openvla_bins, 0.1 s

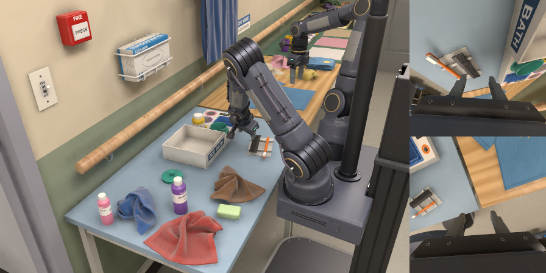R 414 -260 1619, 5 86 50, 67 -40 62, 58. L 176 -15 1488, 24 41 88, -76 -48 43, 51. Base. Camera 830, -4 -86 -50

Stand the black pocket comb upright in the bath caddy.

128 128 128 128 128 128 134 131 132 127 129 122 115 118 128 128 128
